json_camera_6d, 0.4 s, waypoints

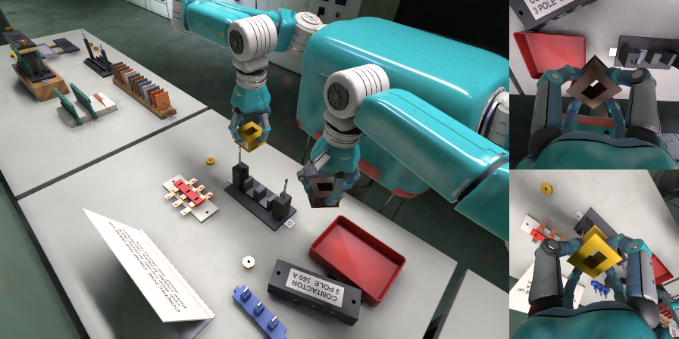R -10 -89 651, -3 70 72, 68 54 -50, 46, tips 0 -29 123, 31 0 123, 0 30 123, -32 0 123. L 142 37 554, -3 72 70, -100 3 -8, 50, tips 0 31 122, 29 0 122, 0 -32 123, -30 0 122. Base. Camera 588, 3 -71 -70
{"right": {"position": [-0.010, -0.089, 0.651], "rotation": [0.734, -0.473, 0.487, 0.678, 0.539, -0.499], "gripper": 0.046, "thumb": [0.000, -0.029, 0.123], "index": [0.031, 0.000, 0.123], "middle": [0.000, 0.030, 0.123], "ring": [-0.032, 0.000, 0.123]}, "left": {"position": [0.142, 0.037, 0.554], "rotation": [0.072, 0.698, -0.713, -0.997, 0.026, -0.075], "gripper": 0.050, "thumb": [0.000, 0.031, 0.122], "index": [0.029, 0.000, 0.122], "middle": [0.000, -0.032, 0.123], "ring": [-0.030, 0.000, 0.122]}, "base": [0.000, 0.000, 0.000]}

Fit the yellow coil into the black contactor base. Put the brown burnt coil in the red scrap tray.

{"right": {"position": [0.015, -0.005, 0.664], "rotation": [0.703, -0.490, 0.516, 0.711, 0.512, -0.482], "gripper": 0.031, "thumb": [0.000, -0.022, 0.120], "index": [0.017, 0.000, 0.119], "middle": [0.000, 0.017, 0.119], "ring": [-0.018, 0.000, 0.119]}, "left": {"position": [0.197, 0.123, 0.568], "rotation": [0.027, 0.700, -0.714, -0.999, 0.000, -0.038], "gripper": 0.036, "thumb": [0.000, 0.026, 0.120], "index": [0.018, 0.001, 0.119], "middle": [0.001, -0.023, 0.121], "ring": [-0.020, 0.001, 0.119]}, "base": [0.000, 0.000, 0.000]}
